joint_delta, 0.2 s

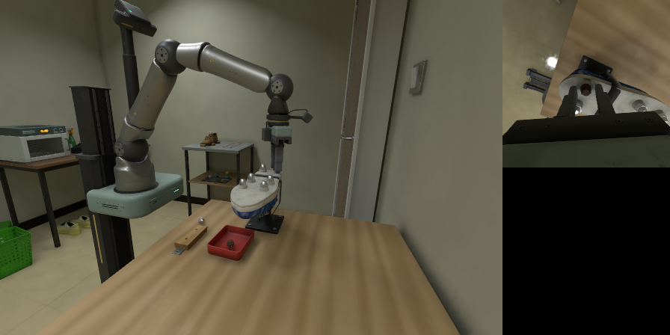R joints 8 31 7 81 -4 68 151, 616 -32 182, 0 0 -100, 48 -88 0, 29. Torso joints 448. Base. Camera 742 -694 348, -29 92 -25, 95 30 1

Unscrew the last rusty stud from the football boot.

R500500500500500500500477 B500500500
